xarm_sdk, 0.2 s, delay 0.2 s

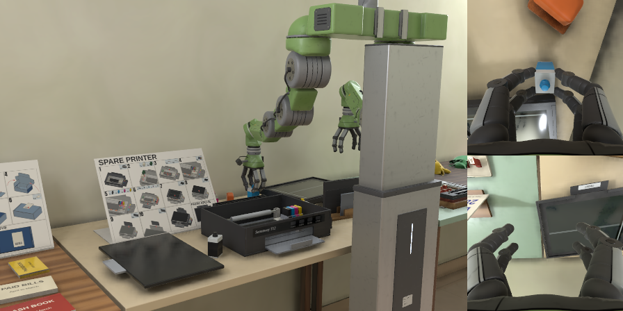R 467 -408 218, 0 0 -100, 0 100 0, 99, tips 19 -58 146, 18 58 146, -18 57 147, -18 -57 146. L 615 0 62, 0 0 -100, 100 0 0, 27, tips 18 21 146, 18 -22 146, -18 -21 146, -18 21 146. Base. Camera -1059 1250 567, 81 -56 -17, -56 -83 0
right.set_servo_cartesian([467.4, -408.2, 217.9, 179.9, 0.1, 179.9])
right.set_gripper_position(670)
right.move_thumb(18.7, -57.6, 146.4)
right.move_index(18.4, 57.8, 146.5)
right.move_middle(-18.4, 57.1, 146.7)
right.move_ring(-18.4, -57.4, 146.4)
left.set_servo_cartesian([615.4, -0.3, 62.1, 179.9, 0.0, 90.3])
left.set_gripper_position(181)
left.move_thumb(18.1, 20.9, 145.9)
left.move_index(18.4, -21.9, 145.9)
left.move_middle(-18.4, -21.4, 145.7)
left.move_ring(-18.4, 21.5, 145.7)
base.move(0.0, 0.0, 0.0)

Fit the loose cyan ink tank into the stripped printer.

right.set_servo_cartesian([467.1, -408.1, 218.1, 179.9, 0.1, 179.9])
right.set_gripper_position(668)
right.move_thumb(18.7, -58.4, 146.4)
right.move_middle(-18.4, 57.5, 146.6)
right.move_ring(-18.4, -57.7, 146.4)
left.set_servo_cartesian([615.4, -0.8, 82.2, 179.9, 0.0, 90.3])
left.set_gripper_position(82)
left.move_thumb(18.1, 6.0, 140.1)
left.move_index(18.4, -0.4, 137.8)
left.move_middle(-18.4, 1.0, 137.1)
left.move_ring(-18.4, -0.7, 137.2)
base.move(0.0, 0.1, 0.0)
